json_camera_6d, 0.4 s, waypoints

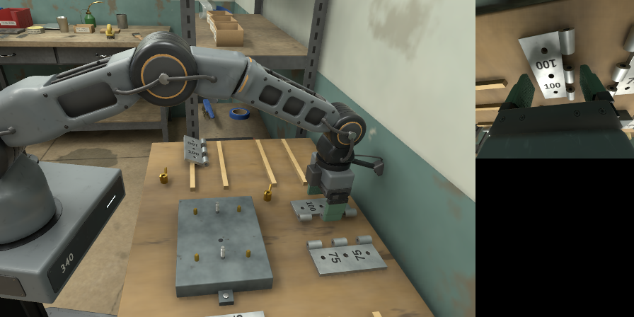R 191 96 707, -3 85 53, 18 52 -83, 80. Base. Camera 1319, 3 -85 -52
{"arm": {"position": [0.191, 0.096, 0.707], "rotation": [0.983, -0.069, 0.172, 0.183, 0.523, -0.832], "gripper": 0.080}, "base": [0.000, 0.000, 0.000]}

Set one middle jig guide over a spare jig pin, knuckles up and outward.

{"arm": {"position": [0.191, 0.106, 0.714], "rotation": [0.983, -0.070, 0.172, 0.183, 0.523, -0.833], "gripper": 0.080}, "base": [0.000, 0.000, 0.001]}
